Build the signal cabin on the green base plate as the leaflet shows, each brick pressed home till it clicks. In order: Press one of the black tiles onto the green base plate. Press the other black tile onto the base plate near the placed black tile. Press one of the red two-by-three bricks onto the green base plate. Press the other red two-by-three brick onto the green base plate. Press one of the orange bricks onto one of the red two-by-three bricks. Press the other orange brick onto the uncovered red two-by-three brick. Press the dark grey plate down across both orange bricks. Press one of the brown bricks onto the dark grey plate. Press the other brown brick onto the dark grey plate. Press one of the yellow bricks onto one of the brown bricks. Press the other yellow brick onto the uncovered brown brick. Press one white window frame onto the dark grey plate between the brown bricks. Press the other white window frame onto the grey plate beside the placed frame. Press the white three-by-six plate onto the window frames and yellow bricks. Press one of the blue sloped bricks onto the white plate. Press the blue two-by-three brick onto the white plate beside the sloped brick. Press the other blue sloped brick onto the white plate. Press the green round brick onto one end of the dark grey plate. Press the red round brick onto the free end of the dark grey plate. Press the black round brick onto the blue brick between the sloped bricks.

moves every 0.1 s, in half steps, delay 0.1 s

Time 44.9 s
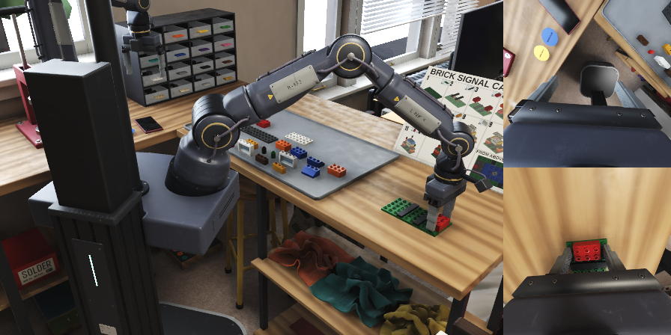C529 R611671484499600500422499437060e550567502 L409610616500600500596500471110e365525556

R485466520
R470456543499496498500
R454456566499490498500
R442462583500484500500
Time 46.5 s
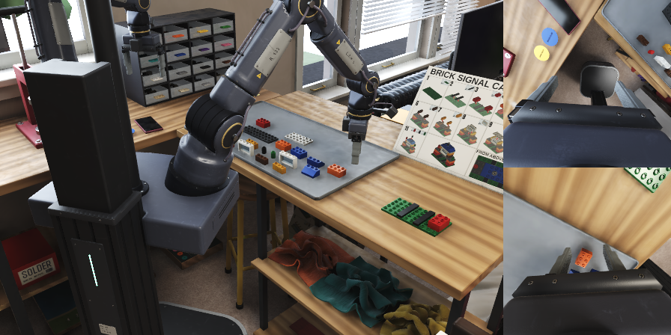C529 R568656552500600499476499403060e522540524 L409610616500600500596500471110e365525556

R435498596503470501500
R436498593501470502500e487506533
R437500595500470500500
R438502596500470500500
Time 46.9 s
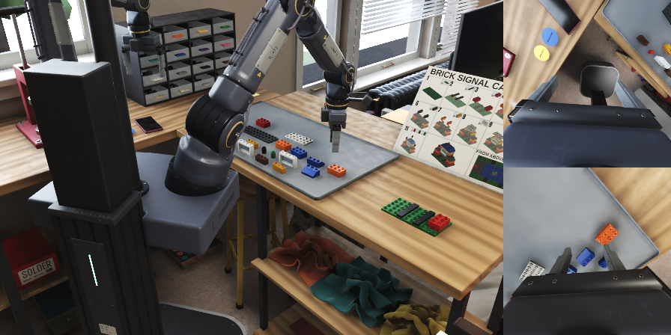C529 R557656570500600499495499400060e520540530 L409610616500600500596500471110e365525556

R436502597502470499500
R435502596502470499500
R438502592500470500500
R439502594500470500500
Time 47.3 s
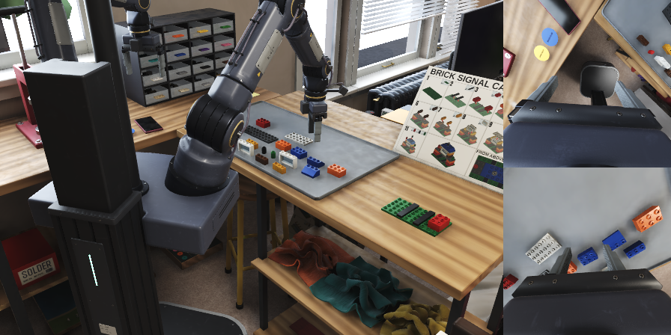C529 R542657592500600499519499402060e514545542 L409610616500600500596500471110e365525556

R438504596501470502500
R435506596503470501500
R439506594502470499500
R435506596502470499500
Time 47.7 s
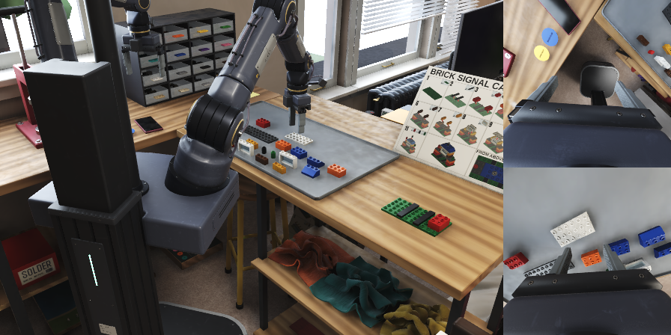C529 R531658610500600500538500407060e511549551 L409610616500600500596500471110e365525556

R439508594500472500500
R437510595500470500500
R439512594500474500500
R439512591502480499500
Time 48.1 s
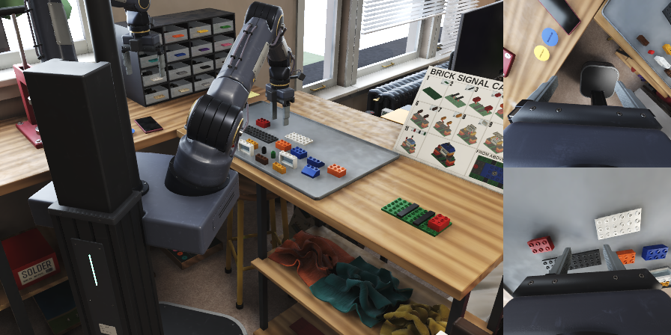C529 R518660631500600499557499418060e505560563 L408610616500600500596500471110e365525556

R443514585502486499500
R450514575503492501500
R461514558501496502500
R475514536
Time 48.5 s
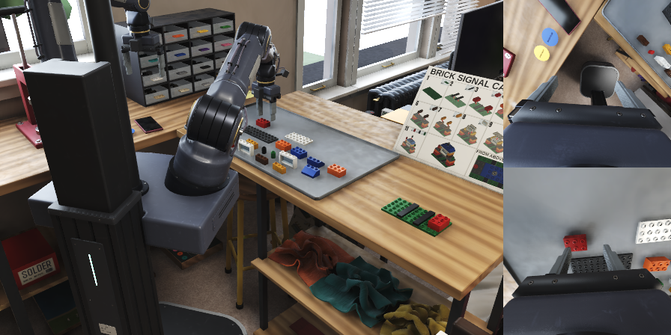C529 R507663648500600500564500423060e497574574 L408610616500600500596500471110e365525556

R488510517502500499500
hold
hold
hold
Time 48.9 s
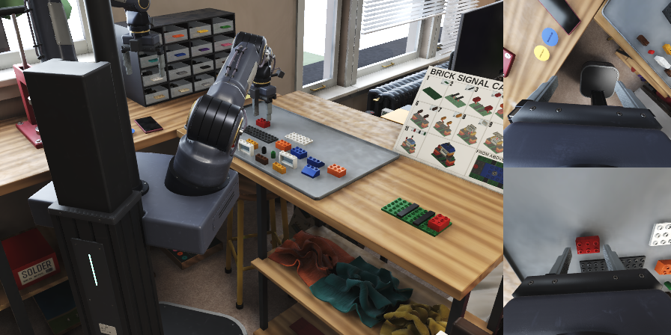C529 R505665651500600500564500423060e494582577 L408610616500600500596500471110e365525556

hold
hold
R503498496
hold
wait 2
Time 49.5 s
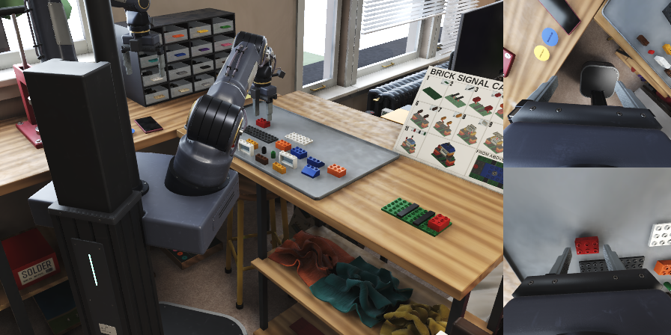C529 R505665651500600500564500423060e494582577 L408610616500600500596500471110e365525556

R501512497
R501524497
R501530497
R499524498
R499514498
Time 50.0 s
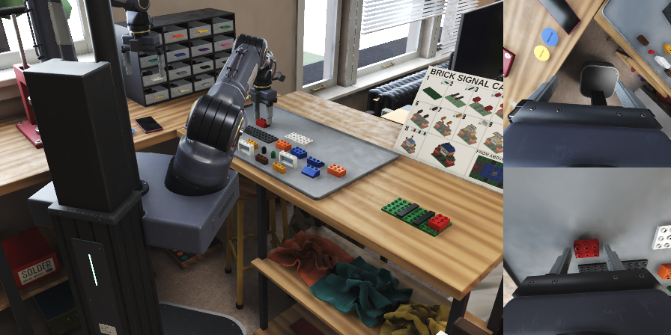C529 R505670651500600500564500423060e495584578 L408610616500600500596500471110e365525556

hold
hold
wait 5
R499498498500500500460
R499498498500500500460
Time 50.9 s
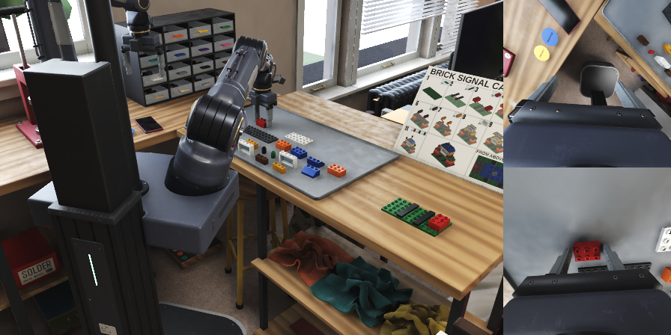C529 R505671651500600500564500423060e495585578 L408610616500600500596500471110e365525556

R498498496500500500460
hold
R501498497500500500460
R501498497500500500490
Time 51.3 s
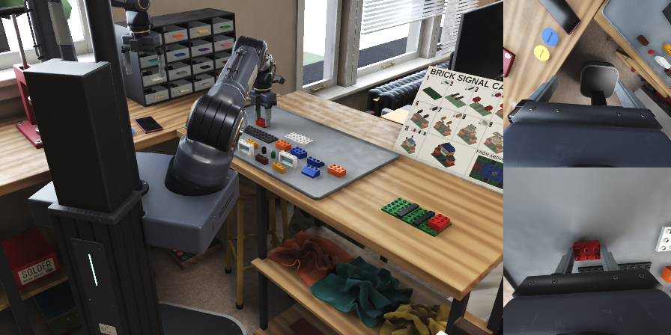C529 R505671651500600500564500423046e494585578 L408610616500600500596500471110e365525556

R500492496500500500490
R501482493500500500490
R511468481
R524454457500504500500
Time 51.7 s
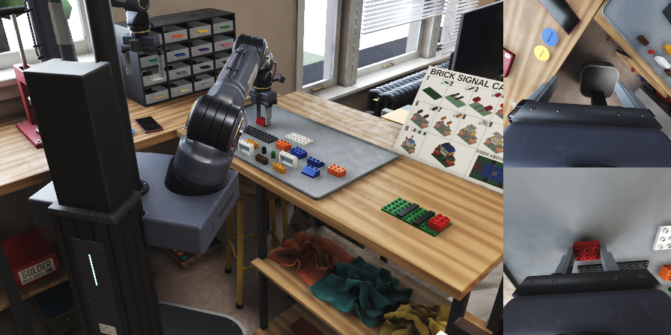C529 R506668650500600500564500423046e495582577 L408610616500600500596500471110e365525556

R540450434500512500500
R549456417500520500500
R554468410500526500500
R555474407500530500500
